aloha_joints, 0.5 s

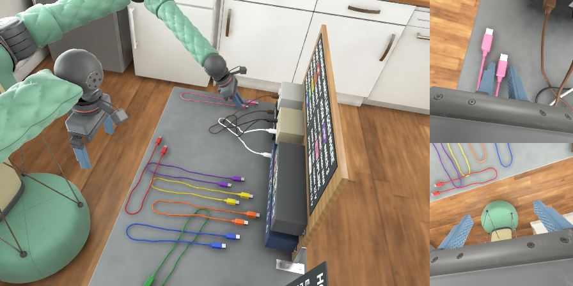R joints 119 48 -93 118 -65 97 -110, 619 -167 309, 0 0 -100, 0 -100 0, 110. L joints 107 61 -119 100 64 -49 57, 898 457 18, 59 5 -81, 9 -100 0, 23. Torso joints 452. Camera 968 -636 902, -10 68 -72, 97 23 8
[1.860, 1.057, -2.085, 1.737, 1.126, -0.863, 0.988, 0.21, 2.072, 0.844, -1.632, 2.054, -1.136, 1.691, -1.914, 1.00, 0.452]

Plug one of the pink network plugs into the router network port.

[1.856, 1.056, -2.085, 1.734, 1.125, -0.860, 0.988, 0.00, 2.072, 0.844, -1.632, 2.054, -1.136, 1.691, -1.914, 1.00, 0.452]
